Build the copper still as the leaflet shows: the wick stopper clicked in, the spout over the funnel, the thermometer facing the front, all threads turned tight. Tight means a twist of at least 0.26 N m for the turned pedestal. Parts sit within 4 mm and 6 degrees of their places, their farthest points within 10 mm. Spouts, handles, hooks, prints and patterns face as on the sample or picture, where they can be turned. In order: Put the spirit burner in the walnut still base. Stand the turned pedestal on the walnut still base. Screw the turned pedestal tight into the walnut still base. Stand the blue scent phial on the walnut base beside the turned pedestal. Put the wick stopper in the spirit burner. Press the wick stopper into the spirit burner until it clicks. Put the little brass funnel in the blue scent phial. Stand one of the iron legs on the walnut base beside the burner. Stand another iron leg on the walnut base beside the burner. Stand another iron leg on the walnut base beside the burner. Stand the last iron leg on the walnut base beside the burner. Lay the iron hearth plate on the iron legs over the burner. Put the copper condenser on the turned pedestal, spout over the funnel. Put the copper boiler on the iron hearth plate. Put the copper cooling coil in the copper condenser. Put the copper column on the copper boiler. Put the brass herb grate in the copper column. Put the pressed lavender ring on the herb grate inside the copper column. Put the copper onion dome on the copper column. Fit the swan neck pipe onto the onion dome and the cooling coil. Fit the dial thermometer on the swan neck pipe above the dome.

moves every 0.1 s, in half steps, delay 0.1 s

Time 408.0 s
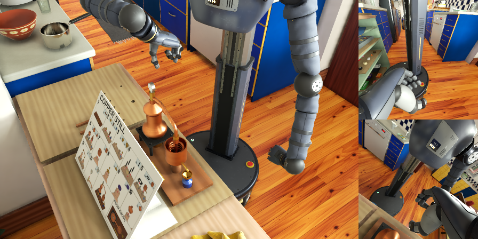C544 R489647471503600503581496559050t515514624i524579625m506579625r490540566l479539560e428614515 L618776477547579540565499424037t515479624i521428626m504427625r487427621l472425609e614672474

hold
hold
hold
hold
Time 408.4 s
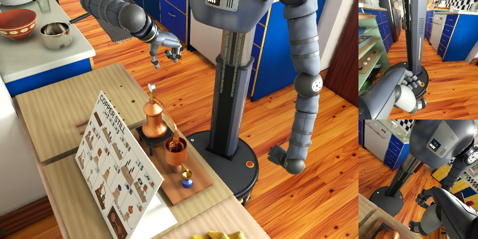C544 R489647471503600503581496559050t515514624i524579625m506579625r490540566l479539560e428614515 L618776477547579540565499424037t515479624i521428626m504427625r487427621l472425609e614672474

hold
hold
hold
hold
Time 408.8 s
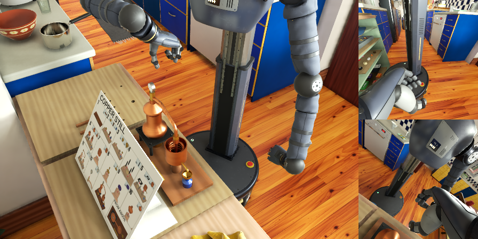C544 R489647471503600503581496559050t515514624i524579625m506579625r490540566l479539560e428614515 L618776477547579540565499424037t515479624i521428626m504427625r487427621l472425609e614672474

done
